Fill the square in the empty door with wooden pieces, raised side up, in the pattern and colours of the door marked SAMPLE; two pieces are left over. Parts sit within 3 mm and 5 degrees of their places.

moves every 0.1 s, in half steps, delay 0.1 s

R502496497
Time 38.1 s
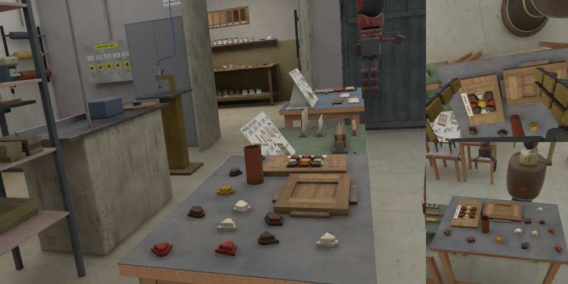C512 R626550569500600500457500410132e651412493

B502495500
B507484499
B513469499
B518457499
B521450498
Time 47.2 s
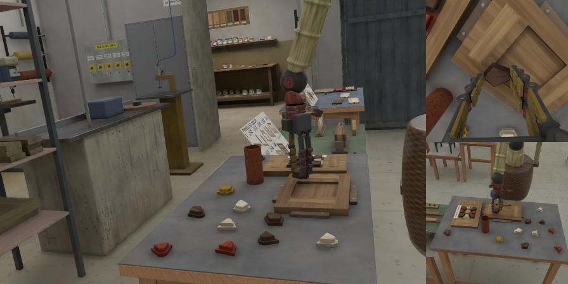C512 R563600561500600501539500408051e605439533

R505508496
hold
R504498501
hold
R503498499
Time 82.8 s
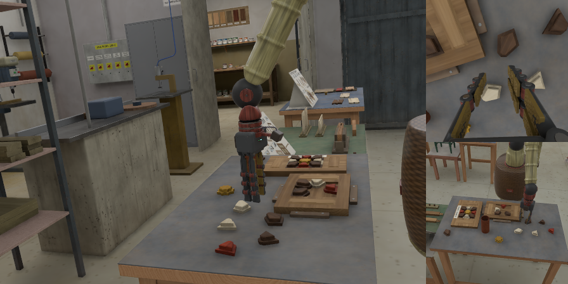C512 R521601516500600501446501416043e584448506

R418514449497462501500
R438514463498472503500
R465510481498484503500
R488506492
hold
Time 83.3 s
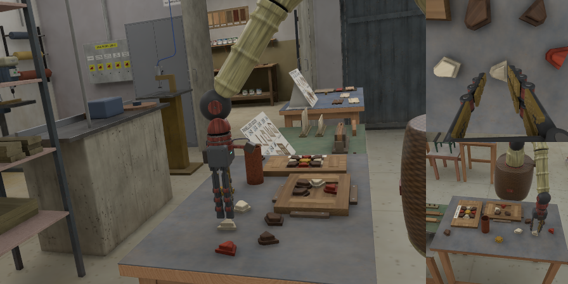C512 R501605504500600501474501404043e574459500

hold
hold
hold
R502506501
R503512499500498500500
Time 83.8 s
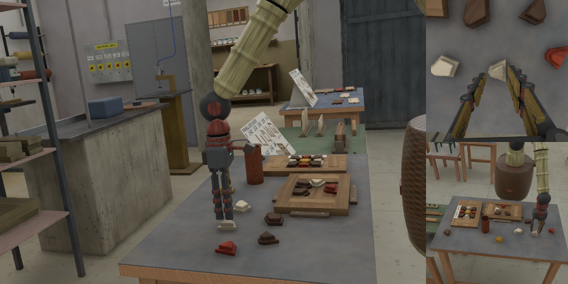C512 R501605503500600500474500403043e574459500

R504518501
R503518499500500500477
R503516502
R503510502
R503504502
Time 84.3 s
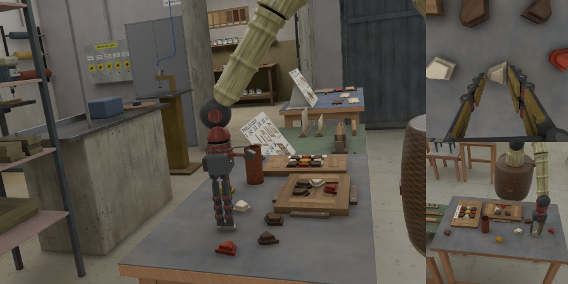C512 R501610503500600500474500403043e572462500

hold
Re488502499
R503496499
hold
hold
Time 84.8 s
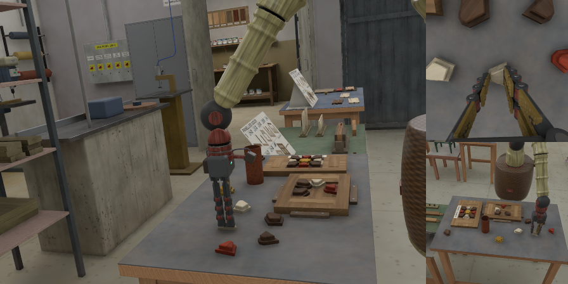C512 R501611504500600500474500403028e571463500

hold
R502496501499500502504
R502494501
R504486501
R504474501
R508458503
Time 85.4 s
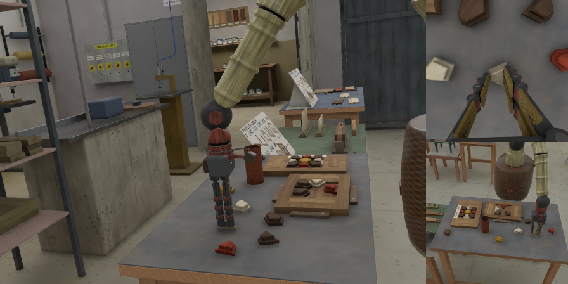C512 R501611504499600500474500403028e571462500

R513448506
R535448516
R560456526501502498500
R587472540501504498500
R601484547
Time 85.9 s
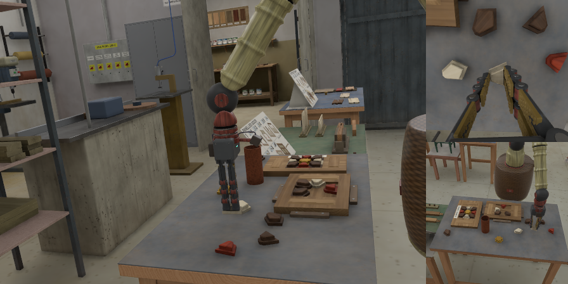C512 R508600506499600500474500403028e579452502

R613496550498504499500
R614496553500504500500
R617498553501504498500
R615498551501504498500
R615498551501504498500
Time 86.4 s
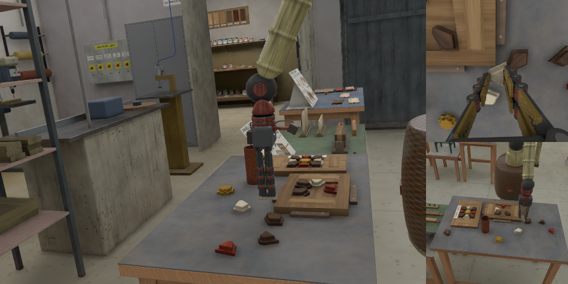C512 R535598519499600500471499404028e592441509

R612498552501504498500
R606506547501504498500
R591512540501504498500
R566516528
R539516517
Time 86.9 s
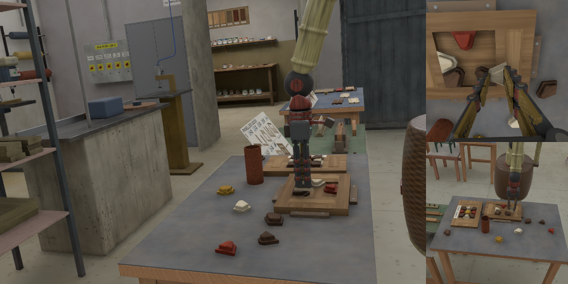C512 R560600531499600500467499405028e604436517

R516514508
R507510504
hold
hold
hold
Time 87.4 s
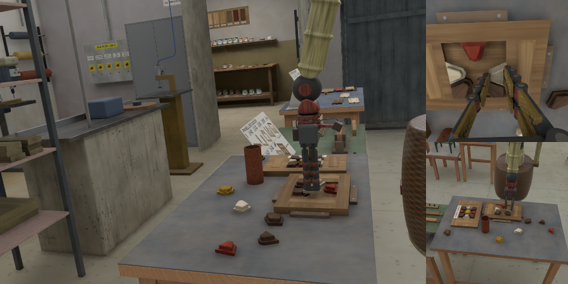C512 R567604534500600500467500406028e604438519

R503504499500502500500
R503510499498502499500
R504516501
R502514501
R503512499
